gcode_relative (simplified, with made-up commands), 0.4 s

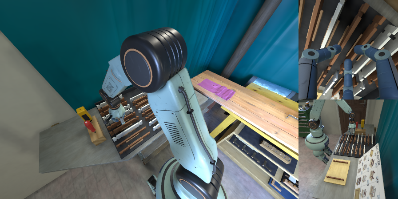R 434 110 110, 1 0 -100, 100 1 1, 29, tips 0 -24 146, 19 11 146, -19 11 146. Base. Head -36 47. Camera 36 163 691, 55 -40 -73, -59 -81 0

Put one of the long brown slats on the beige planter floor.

G91 G1 X0.1 Y-0.1 Z-3.2 A-0.1 B0.2 C-0.2 S32.8
